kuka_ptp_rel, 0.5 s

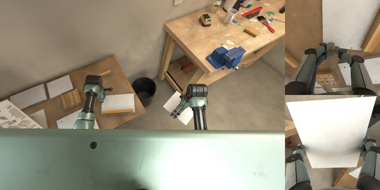R joints -11 1 112 1 -100 -138, 365 -242 119, 3 0 -100, -74 67 -2, 126, tips 0 -81 142, 12 81 142, -12 81 143. L joints 5 3 85 -3 -87 8, 454 287 57, 4 12 -99, -99 -14 -6, 0, tips 0 12 145, 12 -5 147, -12 -4 145. Torso joints 851. Base. Camera 114 0 830, 42 0 -91, 1 -100 0

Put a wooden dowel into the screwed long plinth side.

L: PTP_REL {A1 2.82, A2 -0.79, A3 -5.55, A4 -5.34, A5 -0.67, A6 -0.06}
L: GRIP(0.5)
